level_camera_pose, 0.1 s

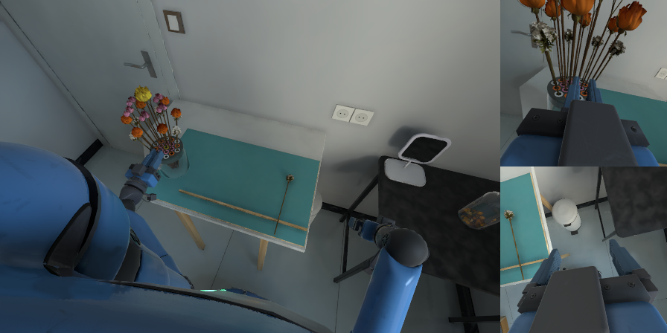R 365 654 243, 20 85 49, 93 0 -38, 94. L -341 627 511, 26 -2 97, 97 -1 -26, 18. Base. Head 22 54. Camera 834, 0 81 59, 100 0 0
R591664311520585549593500462094 L415657378526498597597499474018 B500500500 E500500

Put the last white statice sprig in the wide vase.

L425658378526514596597499474018
